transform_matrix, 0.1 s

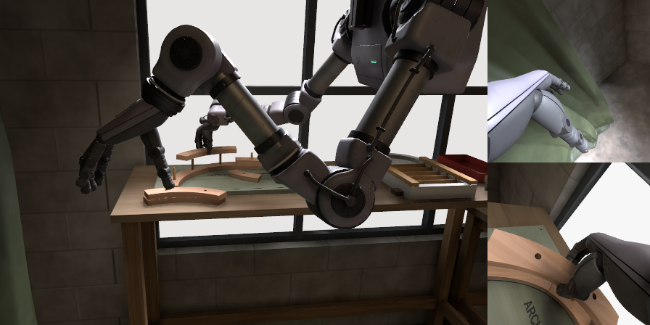R 535 -631 91, -1 -1 -100, 64 -77 0, 44, tips 14 16 125, 23 75 125, 5 75 126, -13 74 122, -33 69 109. L 529 328 291, 0 0 -100, -100 0 0, 96, tips 15 12 123, 26 -105 124, 5 -106 125, -16 -106 122, -40 -102 103. Base. Camera 340 886 493, 2 -96 -29, -100 -2 1
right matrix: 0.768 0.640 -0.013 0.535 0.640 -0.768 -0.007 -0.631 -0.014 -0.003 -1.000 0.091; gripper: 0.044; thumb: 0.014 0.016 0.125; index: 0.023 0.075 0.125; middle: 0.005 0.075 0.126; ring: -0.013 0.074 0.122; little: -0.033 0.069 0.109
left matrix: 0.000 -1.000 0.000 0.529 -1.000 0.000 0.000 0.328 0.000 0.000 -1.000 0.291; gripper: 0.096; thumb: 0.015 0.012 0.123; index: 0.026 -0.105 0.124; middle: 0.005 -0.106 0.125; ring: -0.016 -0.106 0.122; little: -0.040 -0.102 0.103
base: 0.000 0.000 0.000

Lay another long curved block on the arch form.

right matrix: 0.761 0.648 -0.029 0.536 0.648 -0.761 -0.015 -0.631 -0.032 -0.007 -0.999 0.087; gripper: 0.029; thumb: 0.015 0.028 0.123; index: 0.023 0.067 0.125; middle: 0.005 0.071 0.125; ring: -0.013 0.073 0.122; little: -0.032 0.069 0.109
